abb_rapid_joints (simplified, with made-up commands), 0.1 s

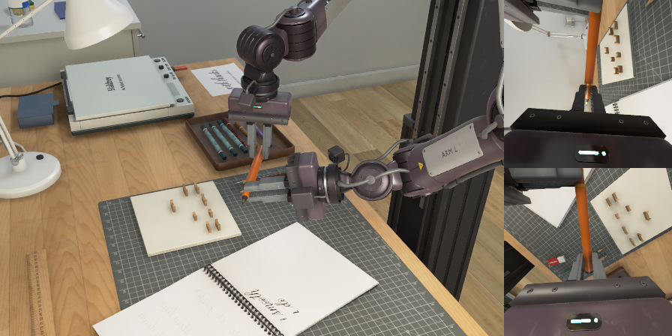R joints -27 16 -36 114 27 -82 132, 243 -101 880, 0 0 -100, 87 -50 0, 15. L joints -1 28 -91 77 60 8 -56, 297 13 872, 84 -48 -23, -20 12 -97, 10. Torso joints 921. Base. Camera 562 778 1432, -28 -80 -53, -95 33 0
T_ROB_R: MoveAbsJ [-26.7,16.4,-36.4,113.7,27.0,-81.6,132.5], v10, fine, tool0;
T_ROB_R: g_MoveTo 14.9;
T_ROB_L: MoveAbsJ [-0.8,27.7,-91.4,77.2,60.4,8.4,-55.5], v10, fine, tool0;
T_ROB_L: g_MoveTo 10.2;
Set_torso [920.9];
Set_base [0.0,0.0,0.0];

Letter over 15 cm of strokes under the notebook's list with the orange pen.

T_ROB_R: MoveAbsJ [-26.2,16.9,-37.0,113.6,27.4,-82.1,132.9], v30, fine, tool0;
T_ROB_R: g_MoveTo 54.9;
T_ROB_L: MoveAbsJ [-0.8,27.8,-91.3,77.2,60.6,8.3,-55.5], v20, fine, tool0;
T_ROB_L: g_MoveTo 0.4;
